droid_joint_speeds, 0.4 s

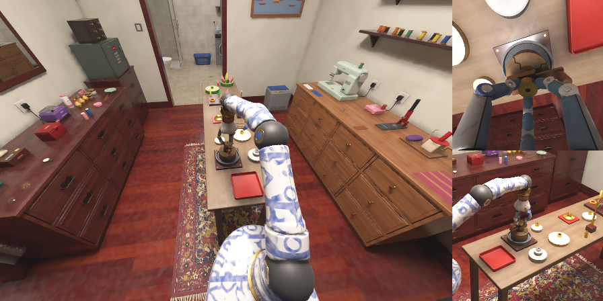R joints 1 53 28 56 -22 77 -117, 624 130 938, -1 1 -100, -77 64 1, 26, tips 0 -21 147, 19 12 146, -18 11 146. Torso joints 478. Base. Head -1 46. Camera -11 150 1508, 71 -1 -70, -2 -100 0

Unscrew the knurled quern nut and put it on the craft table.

[0.15, 0.07, 0.36, 0.01, -0.29, 0.05, -1.83, 0.92, 0.000, 0.000, 0.000, 0.000, 0.000, 0.000, 0.000, 0.000, 0.000, 0.000, 0.000, 0.000, 0.000, 0.00, 0.00]
